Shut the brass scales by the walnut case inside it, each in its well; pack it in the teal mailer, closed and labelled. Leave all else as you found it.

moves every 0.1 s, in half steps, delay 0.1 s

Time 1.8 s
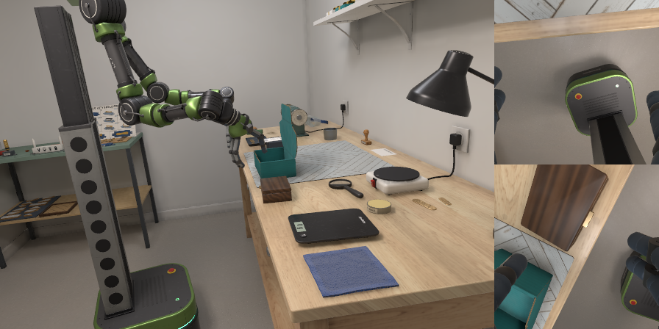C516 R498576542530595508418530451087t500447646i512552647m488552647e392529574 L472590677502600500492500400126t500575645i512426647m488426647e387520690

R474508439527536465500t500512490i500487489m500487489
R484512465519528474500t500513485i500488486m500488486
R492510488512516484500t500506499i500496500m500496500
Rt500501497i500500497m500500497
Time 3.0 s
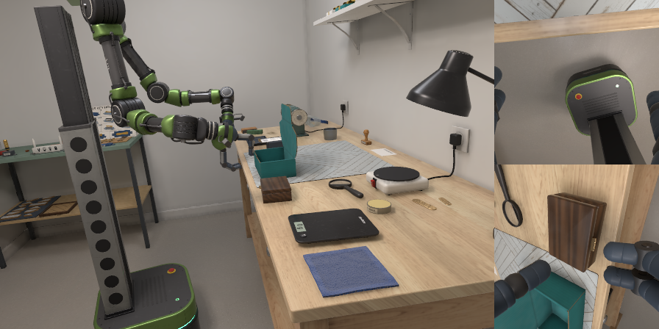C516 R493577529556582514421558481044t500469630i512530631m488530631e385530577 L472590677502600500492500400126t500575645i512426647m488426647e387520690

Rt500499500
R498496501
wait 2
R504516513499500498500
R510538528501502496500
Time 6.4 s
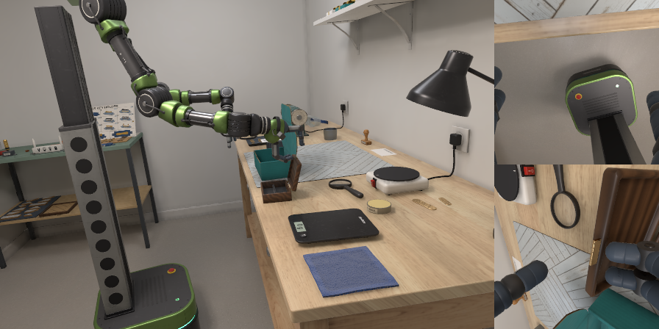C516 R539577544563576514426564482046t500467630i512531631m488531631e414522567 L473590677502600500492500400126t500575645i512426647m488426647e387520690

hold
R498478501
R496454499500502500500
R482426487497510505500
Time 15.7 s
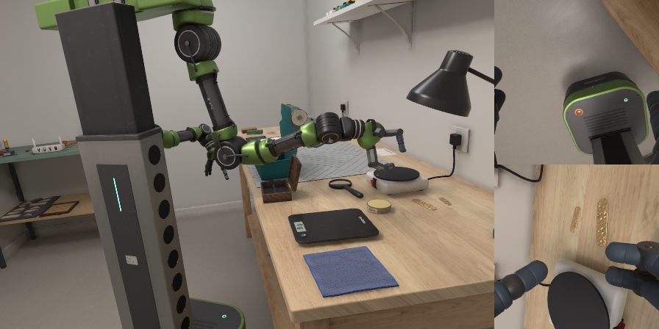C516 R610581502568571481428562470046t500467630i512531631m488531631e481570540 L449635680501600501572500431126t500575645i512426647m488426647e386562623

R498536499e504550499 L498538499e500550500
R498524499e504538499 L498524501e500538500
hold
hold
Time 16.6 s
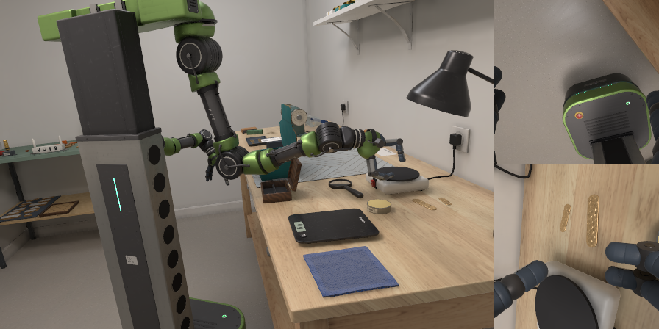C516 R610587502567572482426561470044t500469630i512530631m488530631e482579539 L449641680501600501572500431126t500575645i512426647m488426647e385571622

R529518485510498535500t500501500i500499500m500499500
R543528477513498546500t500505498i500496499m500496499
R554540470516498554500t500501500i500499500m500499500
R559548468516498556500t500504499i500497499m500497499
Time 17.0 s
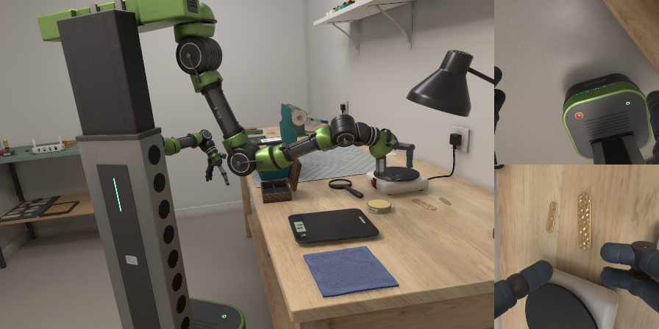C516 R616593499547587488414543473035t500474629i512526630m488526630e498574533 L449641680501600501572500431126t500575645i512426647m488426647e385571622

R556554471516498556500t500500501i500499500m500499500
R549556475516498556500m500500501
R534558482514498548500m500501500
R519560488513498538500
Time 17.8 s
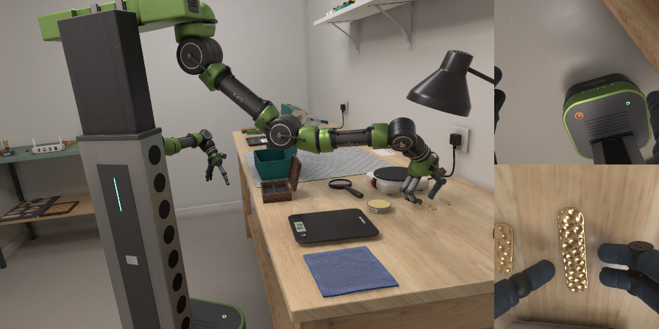C516 R626613494505600501403505475034t500474630i512525630m488526630e526553522 L449641680501600501572500431126t500575645i512426647m488426647e385571622

R498514499
R498508499
Ri500501501m500500501
R498506499i500501501
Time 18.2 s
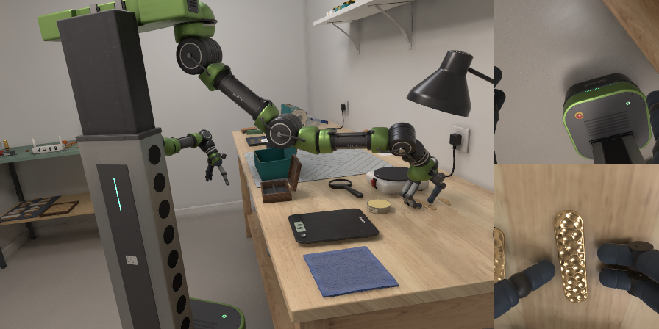C516 R626615494506600501404506474034t500474630i512525630m488525630e526552522 L449641680501600501572500431126t500575645i512426647m488426647e385571622

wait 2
Rt500505500i500496501m500496501
hold
Rt500505500i500496501m500496501
Rt500505500i500496501m500496501
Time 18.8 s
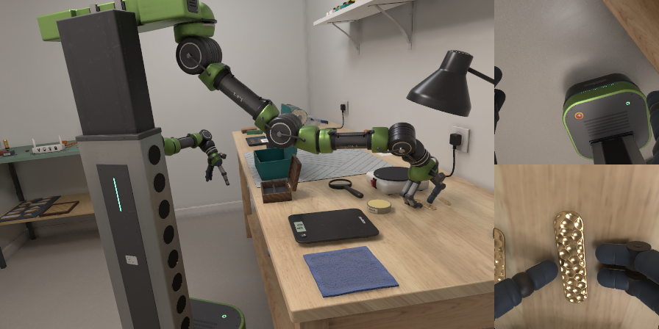C516 R626615494506600501404506474027t500478629i512522630m488523630e526552521 L449641680501600501572500431126t500575645i512426647m488426647e385571623

R498508501t500505500i500496501m500496501
Rt500505500i500496501m500496501
R496508501t500505500i500495500m500496500
Rt500505500i500495500m500496500
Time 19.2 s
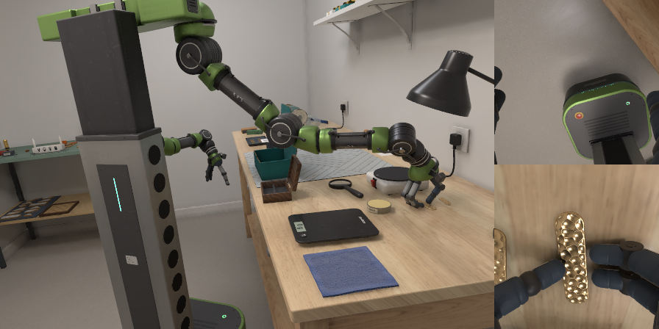C516 R626615494506600501404506474018t500483629i512518630m488519630e527552521 L449641680501600501572500431126t500575645i512426647m488426647e385571623

Rt500505500i500496500m500496500
Rt500499501i500501501m500496501
R494510500t500501499i500499500m500499500
Rt500506496i500496498m500497498
Rt500510494i500493497m500494497
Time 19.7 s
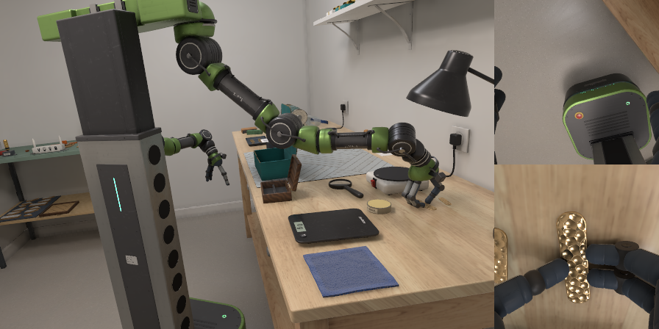C516 R626615494506600501404506474013t500485629i512516630m488515630e526552521 L449641680501600501572500431126t500575645i512426647m488426647e385571623

R496508501t500511494i500492497m500493497
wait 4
R496500499
R496502499
R494498500
R494492500
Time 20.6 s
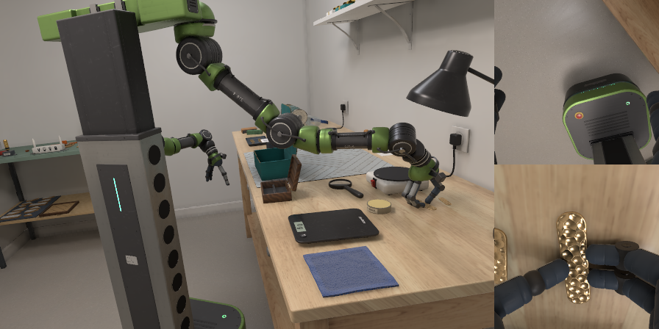C516 R626615494506600501404506474013t500485629i512516630m488516630e527552521 L449641680501600501572500431126t500575645i512426647m488426647e385571623

R494482502
R498468499
R498448499
R492430500499500498500
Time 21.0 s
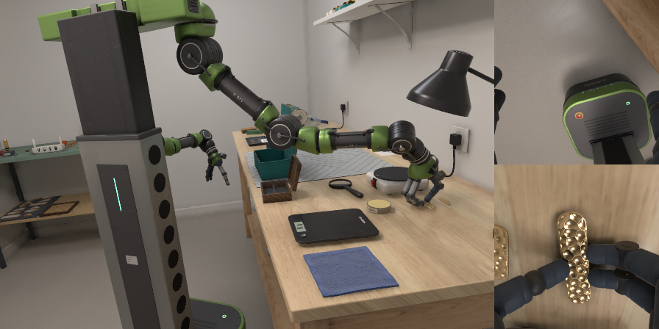C516 R626613494506600501404506474013t500486629i512516631m488516631e526553522 L449641680501600501572500431126t500575645i512426647m488426647e385571622

R470412505498502492500
R443400510496504485500
R413402515494506479500
R393410519491506478500
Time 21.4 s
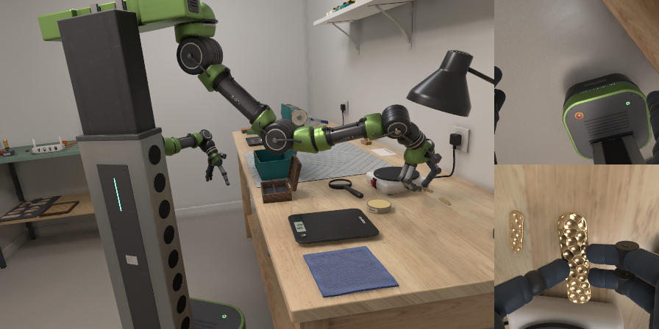C516 R621597495512599499404511476013t500486629i512516631m488516631e516562525 L449641680501600501572500431126t500575645i512426647m488426647e385571622

R381424522492506479500
R377434521494506481500i500491495m500492495
R375444522494506479500
R375454522493506477500
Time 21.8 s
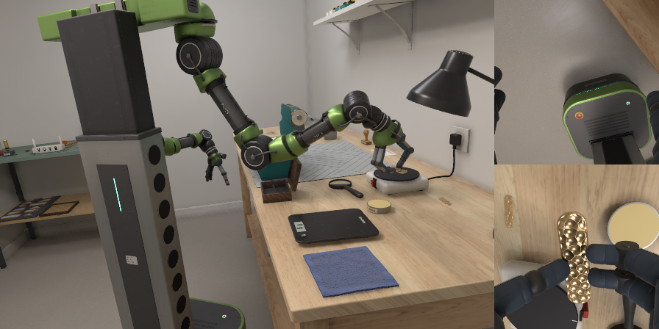C516 R604585498523597494405522478013t500486629i512516631m488516631e502571530 L449641680501600501572500431126t500575645i512426647m488426647e385571622

R395472518493506475500
R422490512493506477500
R456500507496504485500
hold
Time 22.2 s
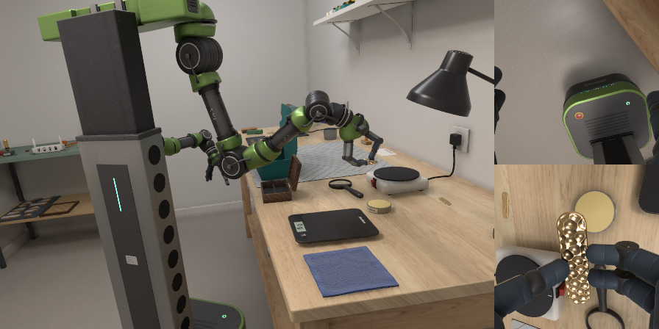C516 R585579502537592489408535480013t500486629i512516631m488516630e483579538 L449641680501600501572500431126t500575645i512426647m488426647e385571623

hold
hold
hold
hold
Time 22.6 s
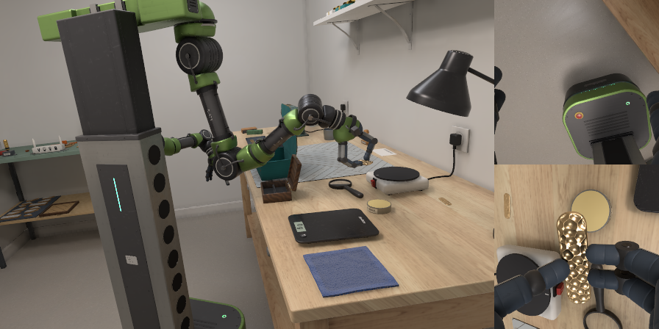C516 R584580502540591488409537481013t500486629i512516631m488516630e479580539 L449641680501600501572500431126t500575645i512426647m488426647e385571623

B498506500
B495516500
B492528500
B488538500
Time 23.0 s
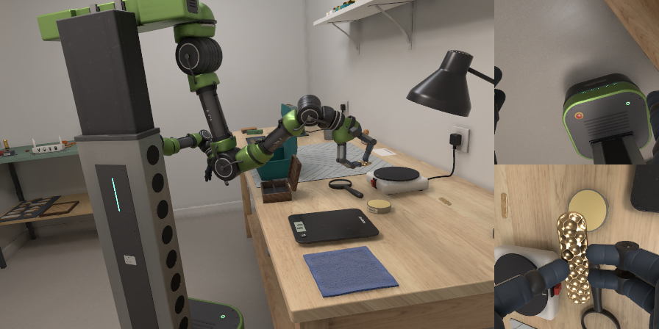C516 R582581502539591488409537481013t500486629i512516631m488516630e476580539 L447641680501600501572501431126t500575645i512426647m488426647e382571623

B485548500
B483555500
B482560500
B481562500
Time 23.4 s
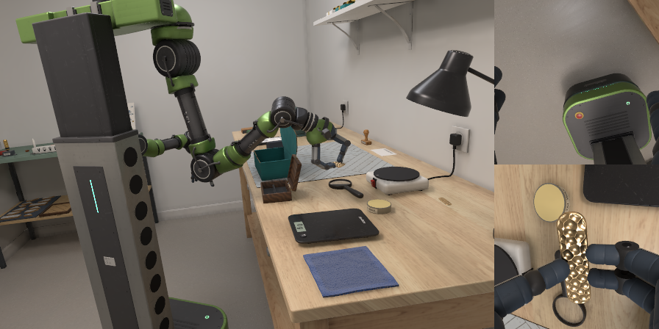C516 R557579504540591488409537481013t500486629i512516631m488516630e449580541 L422641682501600501572500431126t500575645i512426647m488426647e355571624

B481563500
B481562500
B482559500
B484553500
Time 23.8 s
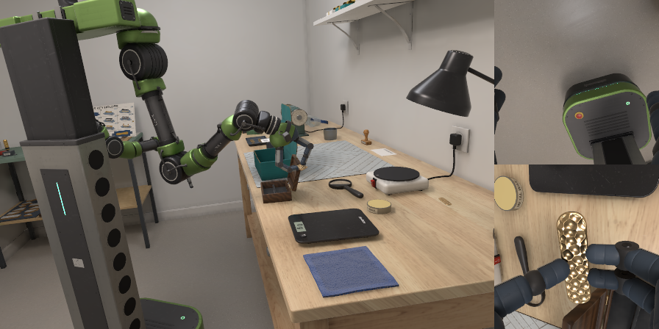C516 R532580506540591488409537481013t500486629i512516630m488516630e428580543 L398641684501600501572500431126t500575645i512426647m488426647e334571626

B486545500
B489536500
B492526500
B496514500
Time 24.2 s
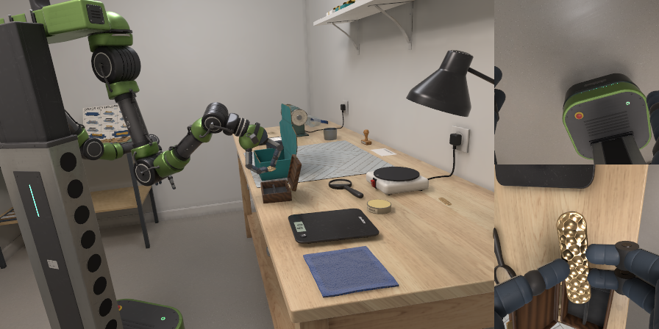C516 R509579507540591488409537481013t500486629i512516630m488516630e405580545 L375641685502600501572500431126t500575645i512426647m488426647e311571628

B501505499
B510502497
B521505492
B533509487
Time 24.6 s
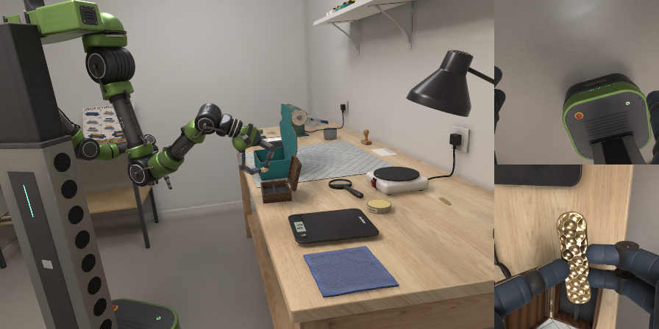C516 R508580508540591488409537481013t500486629i512516631m488516630e404580548 L374641687501600502572500430126t500575645i512426647m488426647e311571632

B543512483
B551514481
B555516479
B557516478
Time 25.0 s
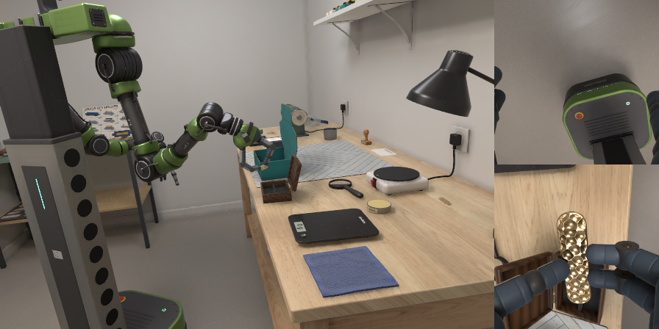C516 R507579518539591486408537485013t500486629i512516631m488516630e405580560 L382641702501600501569500427126t500575645i512426647m488426647e316571648

B557515478
B553513479
B547512481
B539510485
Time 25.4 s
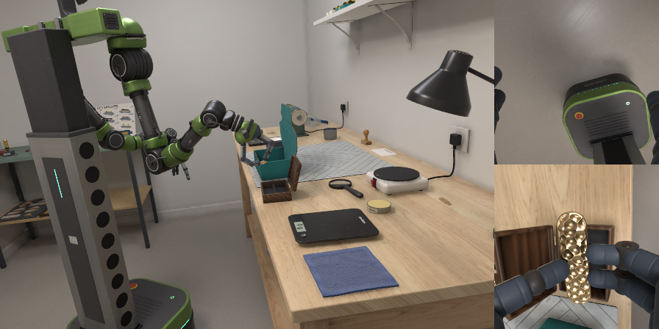C516 R508580533538591483407537492013t500486629i512516630m488516630e409580584 L396641726501600501563500423126t500575645i512426647m488426647e327571678

L496496495 B529508489
B517505493
hold
hold
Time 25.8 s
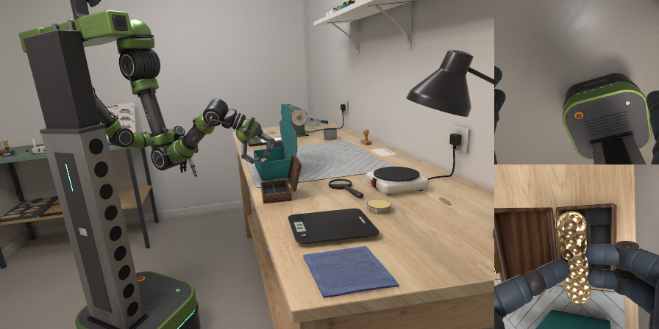C516 R508580539537591482407537494013t500486629i512516630m488516630e411580590 L402641735501600501561500421126t500575645i512426647m488426647e330571687

hold
hold
hold
hold
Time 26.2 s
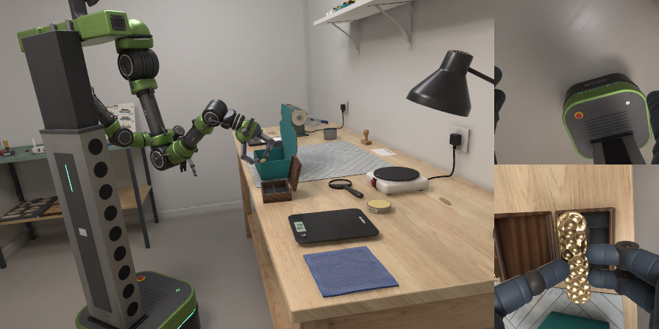C516 R508580537537591482407537495013t500486629i512516630m488516630e411580590 L402641734501600501561500421126t500575645i512426647m488426647e330571687

hold
hold
hold
R513518502508500506500 L498498499
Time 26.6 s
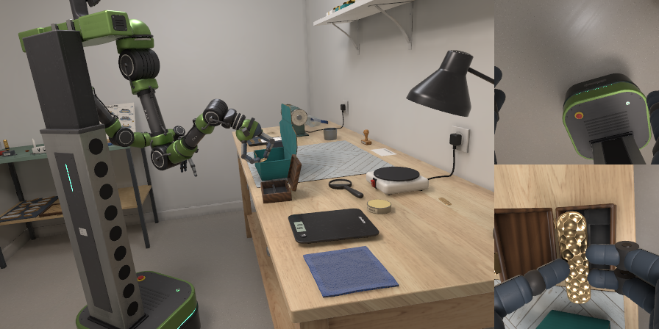C516 R508580538537591482407537494013t500486629i512516630m488516630e411580591 L402641734501600501561500421126t500575645i512426647m488426647e330571687

R529540508514498513500
R550574513520498519500
R560596514523498521500
R551604512523498521500
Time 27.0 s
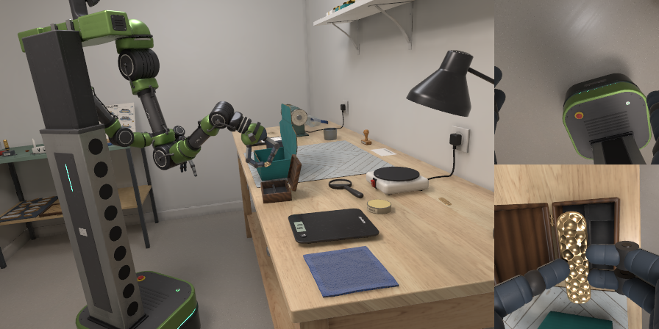C516 R512586539532594488405531496013t500486629i512516630m488516630e415579588 L402641734501600501561500421126t500575645i512426647m488426647e330571687

R534596509519498515500
R514576504511498509500
R502554501
R498536501
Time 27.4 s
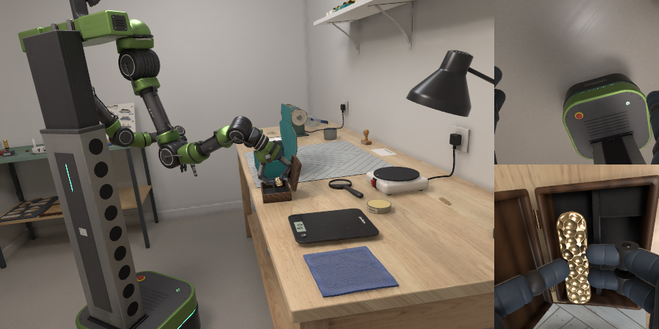C516 R520604541521598500402521498013t500486629i512516630m488516630e420577586 L402641734501600501561500421126t500575645i512426647m488426647e330571687

R496524499500500500500
R498512499
R498504499t500510495m500491495
hold
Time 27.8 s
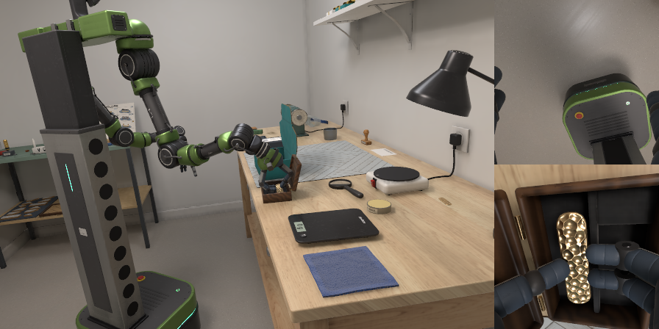C516 R520609542521598501402521498013t500486629i512516630m488516630e420577586 L402641734501600501561500421126t500575645i512426647m488426647e330571687

hold
hold
hold
R499498498
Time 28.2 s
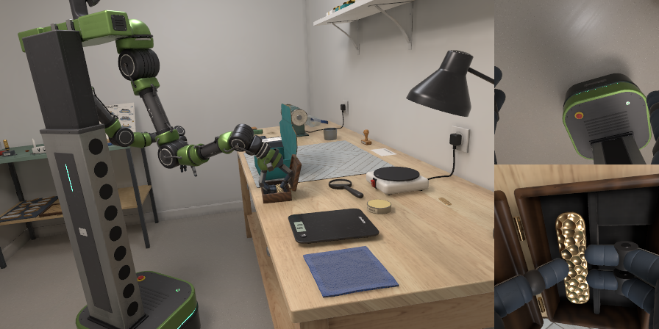C516 R520609542521598500402521498013t500485630i512515629m488515629e420577586 L402641734501600501561500421126t500575645i512426647m488426647e330571687

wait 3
Rt500509495i500495498m500495497
Rt500503498i500498499m500498499
Rt500499500i500501500m500501500
Rt500498500i500502500m500502500
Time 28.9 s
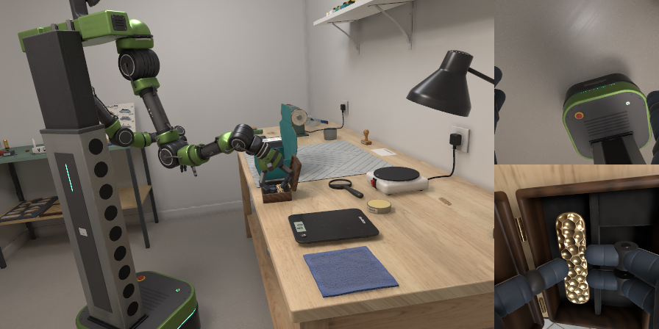C516 R520609541521598500402521498013t500485630i512515629m488515629e420577586 L402641734501600501561500421126t500575645i512426647m488426647e330571687

Rt500497500i500503500m500503500
Rt500497500i500501500
hold
Rm500502500
hold
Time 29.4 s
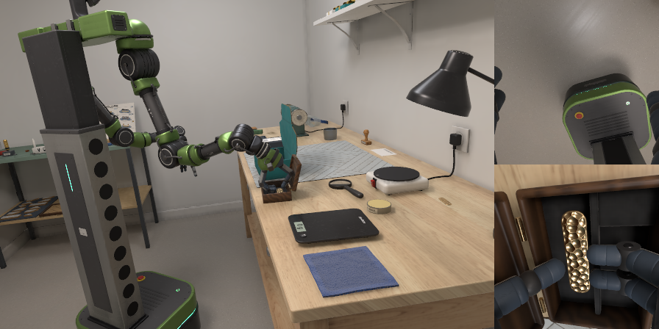C516 R520609541521598500402521498018t500481630i512516629m488518629e420577586 L402641734501600501561500421126t500575645i512426647m488426647e330571687

hold
R496486499m500501501
R490470501
R480446504t500499500i500501501m500499501
R466432506501502502500
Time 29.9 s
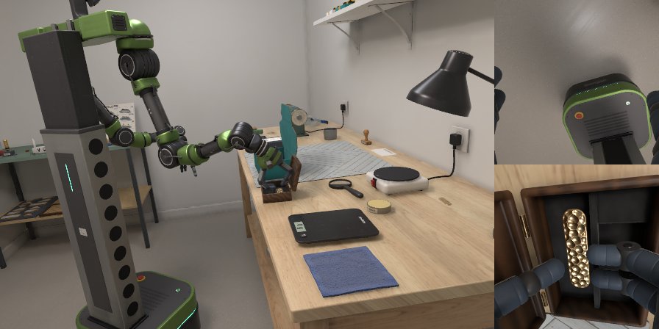C516 R519607542521598500402521498019t500481630i512516629m488519630e420577586 L402641734501600501561500421126t500575645i512426647m488426647e330571687

R448416494502512506500i500501501
R438412474503524512500
R462422434506530515500
R498442399504530515500i500501500
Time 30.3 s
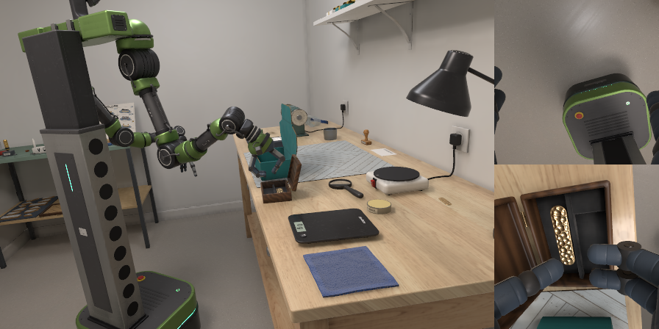C516 R511593540517599500402517507020t500480630i512517630m488518630e419577586 L402641734501600501561500421126t500575645i512426647m488426647e330571687

R535462375504526515500
R556478371502524514500t500500499m500501500
R570488374501522512500
R579494379500520508500
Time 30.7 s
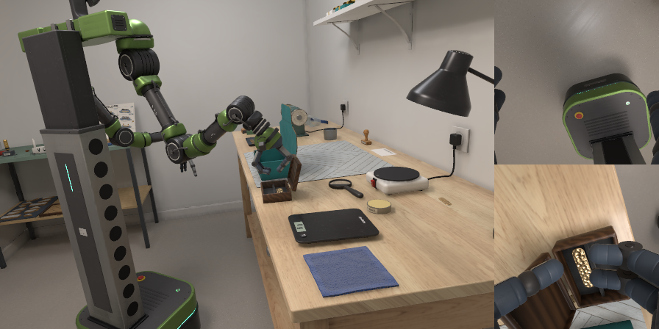C516 R517587519508600501403508523020t500481630i512518630m488518630e432570573 L402641734501600501561500421126t500575645i512426647m488426647e330571687

R588500387500520508500
R590504395498518509500
R580508416498516507500
R564508442497514505500
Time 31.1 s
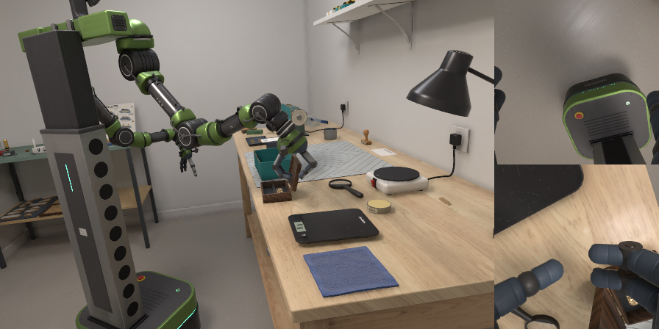C516 R532587499501600501406501534020t500481629i512518630m488518630e448554559 L402641734501600501561500421126t500575645i512426647m488426647e330571687

R537506470
R518502489
hold
hold
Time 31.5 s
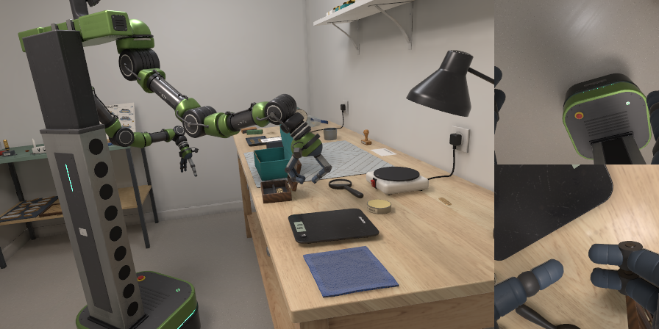C516 R539588493500600500408499539020t500481629i512518630m488518630e455543553 L402641734501600501561500421126t500575645i512426647m488426647e330571687

hold
hold
B498496502
B495489505
B492481509
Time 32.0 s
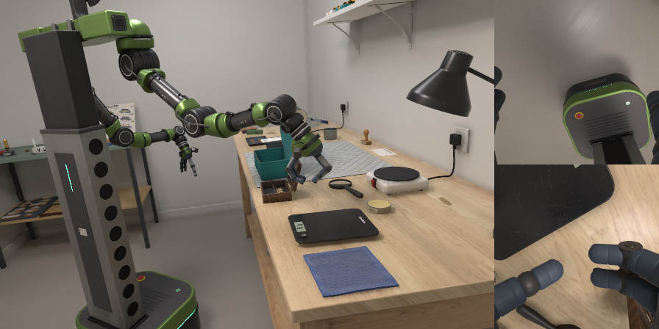C516 R540588493500600500408500539020t500481629i512518630m488518630e457543553 L402641734501600501561500421126t500575645i512426647m488426647e331571685

B488474513
B485467516
B482460519
B480455522
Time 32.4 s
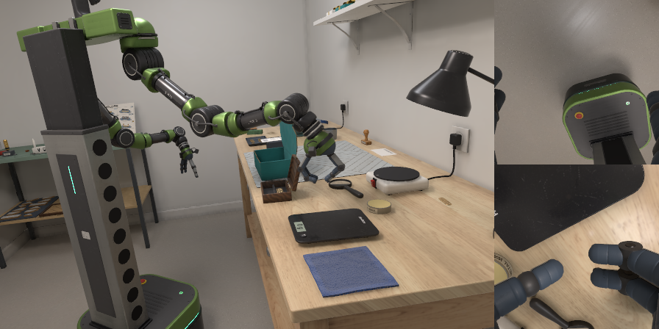C516 R550588491500600500407500536020t500481629i512518630m488518630e465542548 L404641727501600501564500423126t500575645i512426647m488426647e335571677

B478450525
B477446527
B475443528
R498500499 B474441529
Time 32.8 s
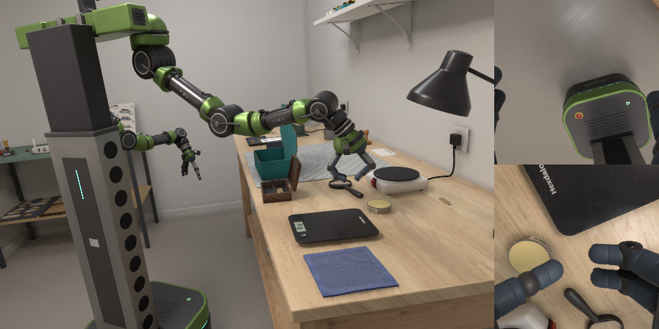C516 R576588488500600500404500528020t500481629i512518630m488518630e488543537 L411641711501600501570500429126t500575645i512426647m488426647e347571653

B474439530
B474439530
B474440529
B475443528
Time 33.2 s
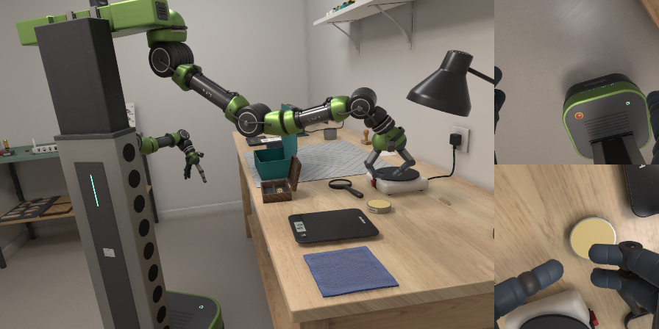C516 R603588487500600500402500519020t500481629i512518630m488518630e512543528 L419641695501600501576500435126t500575645i512426647m488426647e360571631

B476446527
B478450525
B480454522
B482460519
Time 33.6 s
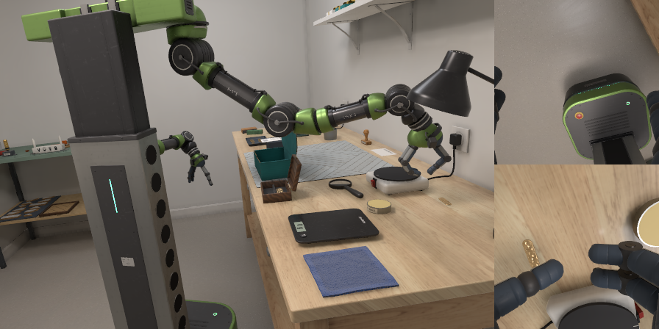C516 R627588489500600500401500511020t500481629i512518630m488518630e532543523 L427641681501600502581500441126t500575645i512426647m488426647e373571614

B485466517
B488473514
B491480510
B494488505
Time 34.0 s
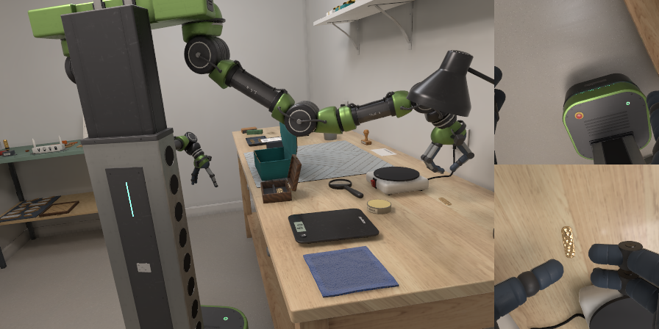C516 R642589490500600500400500507020t500481629i512518630m488518630e543543520 L433641673501600502584500445126t500575645i512426647m488426647e381571605

hold
hold
hold
hold
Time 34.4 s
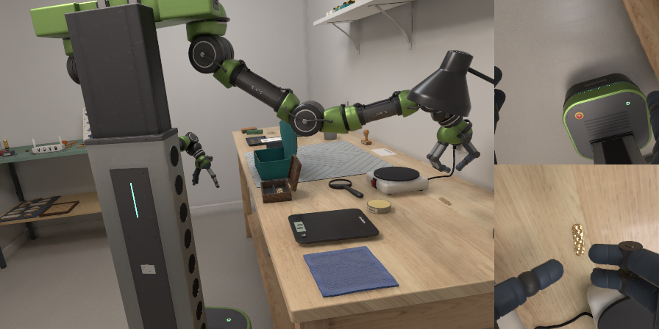C516 R643588490500600500400500506020t500481629i512518630m488518630e544543520 L434641672501600502584500446126t500575645i512426647m488426647e382571604

hold
hold
hold
hold
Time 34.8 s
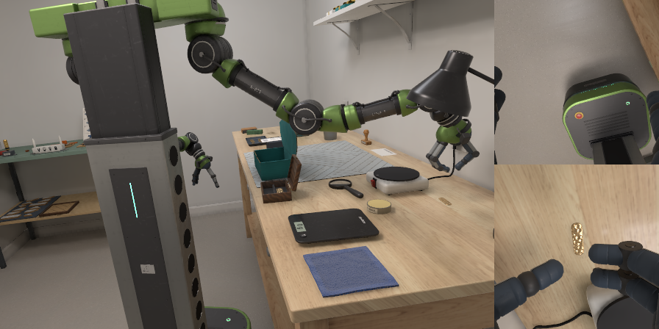C516 R643588490500600500400500506020t500481629i512518630m488518630e544543520 L434641672501600502584500446126t500575645i512426647m488426647e382571604

hold
R496520509499500496500t500495500i500505500m500505500
R497546518500500494500
R496582528500500492500
